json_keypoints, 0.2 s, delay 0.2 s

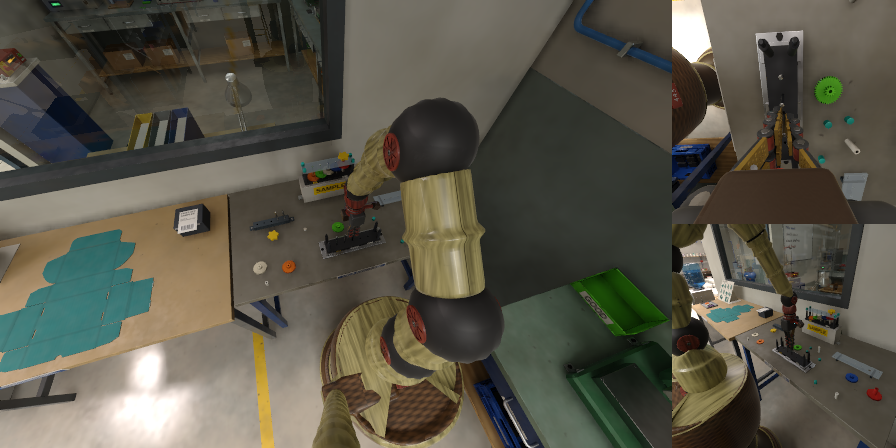R 470 -39 85, -1 0 -100, 100 -3 -1, 4. Base. Camera 44 170 891, 51 -17 -84, -31 -95 0
{"arm": {"points": [470.8, -38.7, 205.3, 457.9, -38.1, 85.3, 482.2, -38.9, 85.2]}, "base": [0.0, 0.0, 0.000]}

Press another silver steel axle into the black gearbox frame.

{"arm": {"points": [469.5, -38.9, 192.1, 459.0, -38.3, 72.1, 479.0, -39.0, 72.0]}, "base": [0.2, 0.1, 0.000]}
